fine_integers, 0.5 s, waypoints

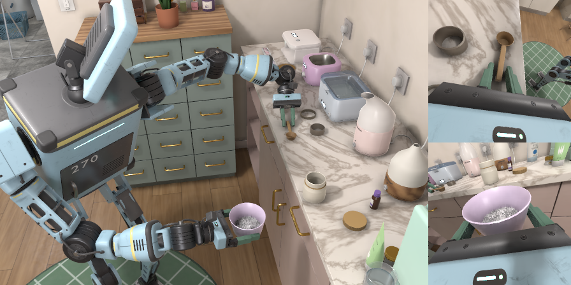R 554 220 858, 43 89 -14, 90 -43 1, 100. L 328 710 873, 55 -54 -64, -70 -71 0, 26. Camera 1103 -377 1792, -60 53 -60, 69 72 -6
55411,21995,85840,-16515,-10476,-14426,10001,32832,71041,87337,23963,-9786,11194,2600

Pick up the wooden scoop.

55414,21973,85910,-16506,-10485,-14432,9431,32831,71035,87336,23960,-9803,11184,1197
